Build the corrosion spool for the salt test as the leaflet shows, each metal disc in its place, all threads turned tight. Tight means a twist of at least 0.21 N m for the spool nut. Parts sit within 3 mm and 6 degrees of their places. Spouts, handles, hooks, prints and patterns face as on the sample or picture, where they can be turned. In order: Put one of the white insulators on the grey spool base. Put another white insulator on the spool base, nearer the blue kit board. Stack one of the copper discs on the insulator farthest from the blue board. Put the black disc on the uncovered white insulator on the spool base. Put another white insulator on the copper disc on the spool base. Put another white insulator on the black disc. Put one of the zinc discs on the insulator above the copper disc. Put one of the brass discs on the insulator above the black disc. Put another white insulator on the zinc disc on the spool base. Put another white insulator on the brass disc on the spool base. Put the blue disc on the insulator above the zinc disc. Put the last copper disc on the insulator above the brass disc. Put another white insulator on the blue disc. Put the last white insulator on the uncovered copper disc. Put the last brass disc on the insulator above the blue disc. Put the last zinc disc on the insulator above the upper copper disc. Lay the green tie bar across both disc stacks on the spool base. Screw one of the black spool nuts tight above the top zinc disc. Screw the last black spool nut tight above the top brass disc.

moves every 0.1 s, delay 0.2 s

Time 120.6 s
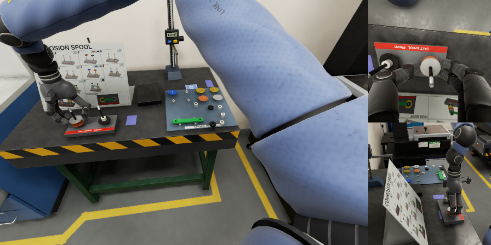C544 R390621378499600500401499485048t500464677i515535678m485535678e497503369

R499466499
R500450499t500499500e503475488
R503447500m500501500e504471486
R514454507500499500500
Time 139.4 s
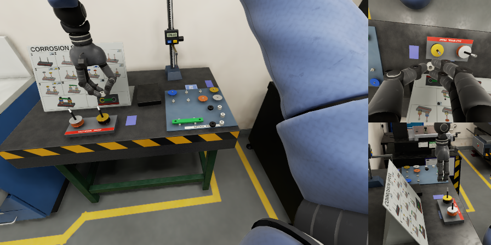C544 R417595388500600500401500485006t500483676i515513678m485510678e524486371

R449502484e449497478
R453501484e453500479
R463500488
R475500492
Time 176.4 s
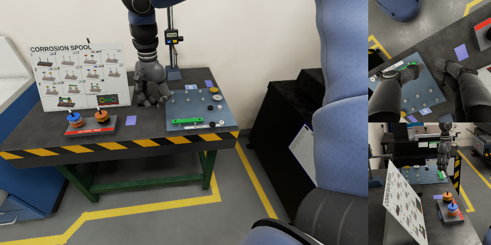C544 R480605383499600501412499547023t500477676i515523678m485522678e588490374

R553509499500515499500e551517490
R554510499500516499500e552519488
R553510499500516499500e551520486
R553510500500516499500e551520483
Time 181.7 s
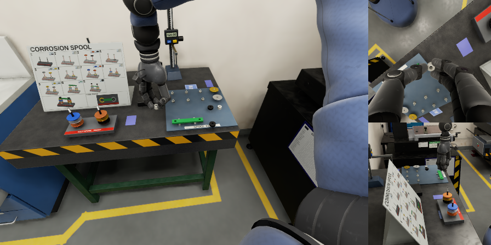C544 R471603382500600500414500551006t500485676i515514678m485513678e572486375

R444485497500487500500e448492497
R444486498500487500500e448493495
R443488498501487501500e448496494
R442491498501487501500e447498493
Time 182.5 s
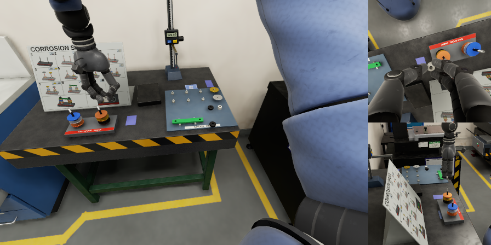C544 R423595381500600500401500513006t500485676i515514678m485513678e526481368

R444502498501487501500e445508484
R448501498501488501500e449509484
R459500498501490501500e459508486
R472501499501493501500
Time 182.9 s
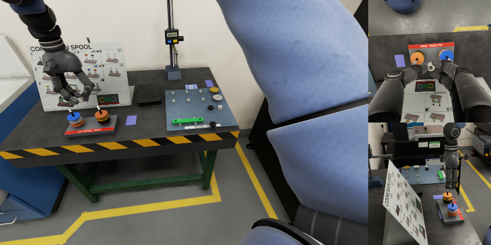C544 R399596380500600500400500494006t500485676i515514678m485513678e504483361

R486500499
hold
hold
hold
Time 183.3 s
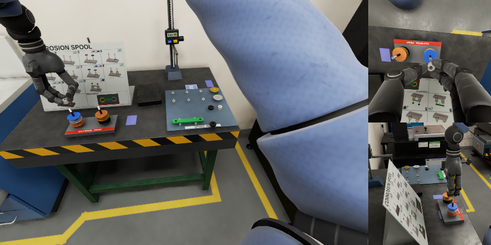C544 R389597380500600500401500485006t500485676i515514678m485513678e497484358

R502505495
R504510493
R504511494
R502509497
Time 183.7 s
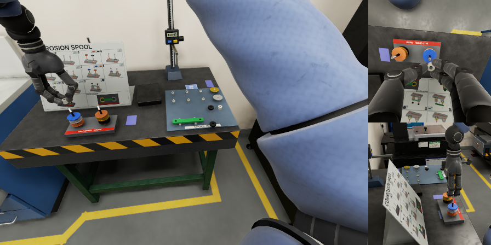C544 R390598379499600500401499485006t500485676i515514678m485513678e498485359

R500509499
R500510499
R500517499
R500523499e494514506
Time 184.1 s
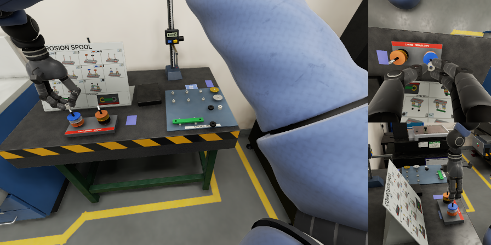C544 R390603378499600500401499485006t500485676i515514678m485513678e498488361

R500522499
R500515498500500500500t500507498i500493498m500496499
R500507498t500502499i500498499m500499500
Rt500499500i500501500m500501500
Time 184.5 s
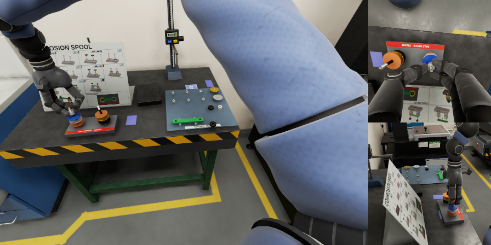C544 R391611378500600500401500485006t500485676i515514678m485513678e497492363

Rt500498500i500502500m500502500
Rt500497500i500503500m500503500
hold
hold
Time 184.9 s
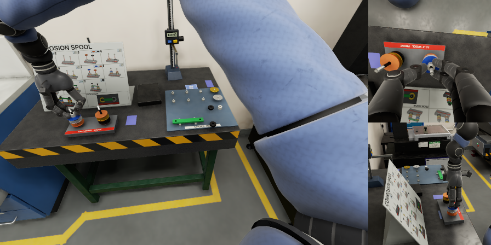C544 R391613378499600500401500485010t500483676i515516678m485515678e497493364

hold
Ri500501500m500502500
hold
hold
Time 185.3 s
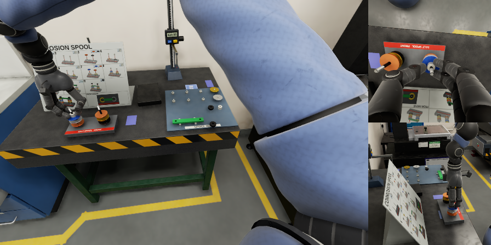C544 R391613378499600500401500485014t500481676i515518678m485517678e497493364

R500483499t500496500i500504500m500505500
R501467500m500504500
R508456501500498500500t500496500e510476490
R519459502500495500500e518474492
R535473506500491500500e531479501
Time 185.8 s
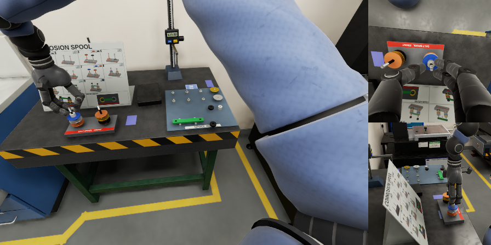C544 R391604378499600500401499485021t500478676i515521678m485521678e500486361

R549490510500488499500e542486509
R556499512500487499500e547490512
R556500512499487500500e548491511
R555500511499487499500
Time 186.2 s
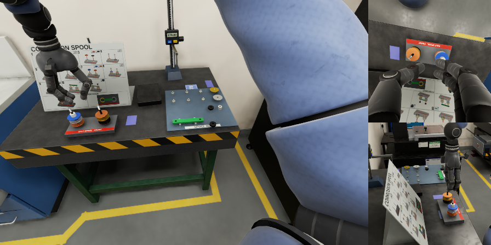C544 R407595382499600501404500471023t500477676i515522678m485522678e517478363

R554500510500486499500
R554503510500486499500e546494505
R555505511500487499500e546495504
R554507511500487499500e545498504
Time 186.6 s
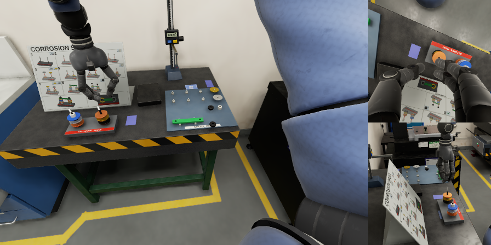C544 R430596387499600500412499453023t500476676i515522678m485522678e538475366

R554509510500487499500e544500503
R554509510500487499500e545504504
R553509510500487499500e550515510
R553510511500487500500e551520511
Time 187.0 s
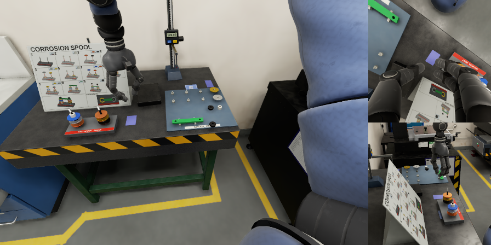C544 R453600392499600500422500437023t500476676i515522678m485522678e557474367

R554511511500487499500e554526512
R554509511500487499500e550523507
R554509510500487499500e547516500
R553508510500487499500e546512496
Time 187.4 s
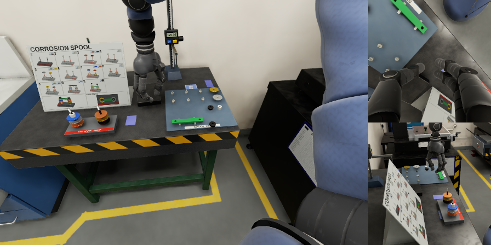C544 R478605398499600500438500422023t500476676i515522678m485522678e580483371

R553509510500487499500e549523500
R554510511500487499500e550526499
R554511511500487499500e545520494
R554509510501487499500e542514489
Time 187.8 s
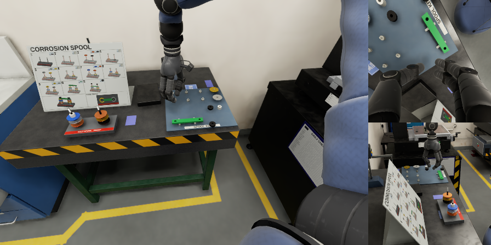C544 R498609403499600500452499413023t500476676i515522678m485522678e601491370

R553508510501487499500e541513487
R554509510500487499500e541514486
R553510511500487499500e540514485
R552512511500487499500e537516486
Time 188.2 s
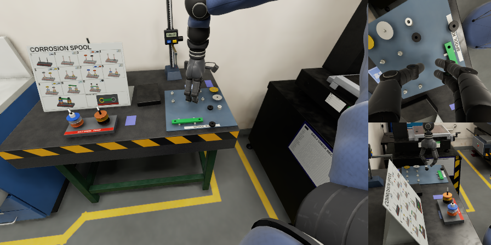C544 R521613408499600500469500405023t500476676i515522678m485522678e619496365

R549514510501488499500e534519487
R538515507501491499500e529524492
R525515504500494499500e522526498
R511509502e511519502
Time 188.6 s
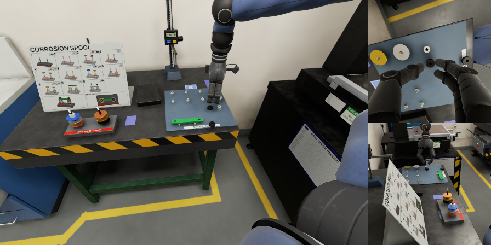C544 R542619413499600500487500401023t500476676i515522678m485522678e633504359

hold
hold
hold
hold
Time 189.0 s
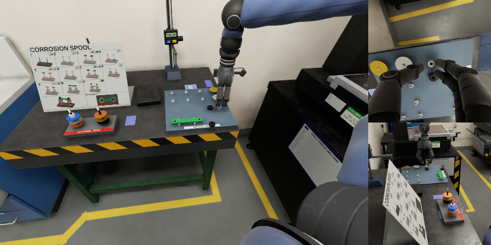C544 R547623414500600500491500400023t500476676i515522678m485522678e636508359

hold
R500507499
R500514499
R500516499
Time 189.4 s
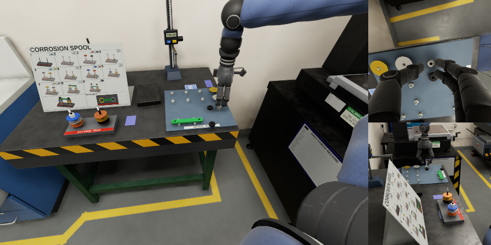C544 R547623414500600500491500400023t500476676i515522678m485522678e636509360

R499512499
R500506498
hold
hold
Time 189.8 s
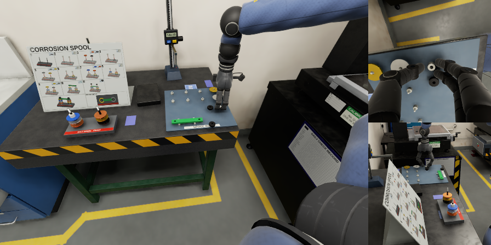C544 R547630414500600500490500400023t500476676i515522678m485522678e636511361

R499498499t500504500i500495500m500495500
Ri500494500
Rt500504500m500495500
Rt500504501i500494500m500494500
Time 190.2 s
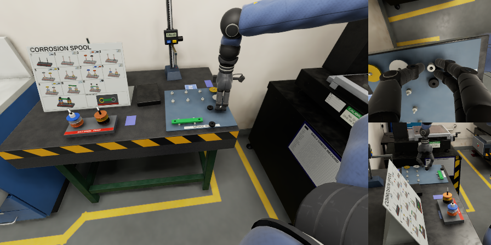C544 R547630414500600500490500400019t500478676i515520678m485520678e636511361

Rt500504501i500494500m500495500
Rt500505500i500494500m500494500
Rt500500499i500499499m500498499
Rt500505498i500496498m500497499
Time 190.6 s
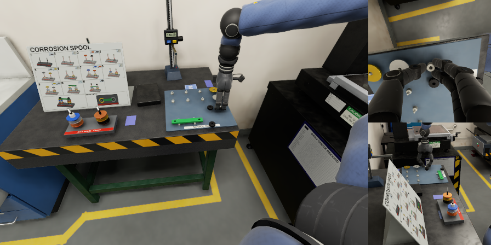C544 R547630414500600500490500400009t500482678i515514679m485514679e636511361

Rt500509496i500494497m500495497
Rt500512496i500492497m500493497
hold
Ri500491497
